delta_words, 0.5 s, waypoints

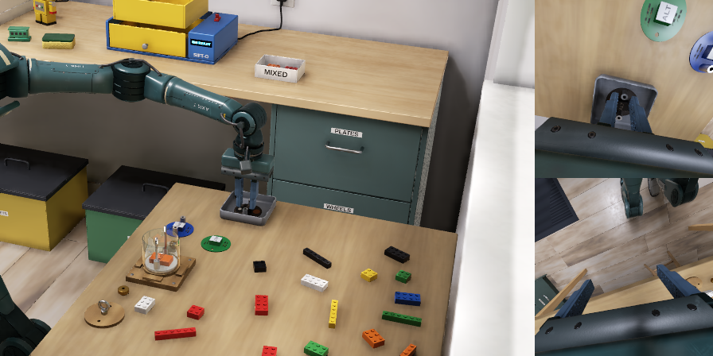R -515 781 1093, 0 100 0, 43 0 90, 110. L -4 904 1607, 0 100 1, -96 0 27, 21. Base. Camera 946, 2 46 89, 100 -5 0

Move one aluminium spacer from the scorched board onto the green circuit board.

L down 18 tipaway 0 B500500500
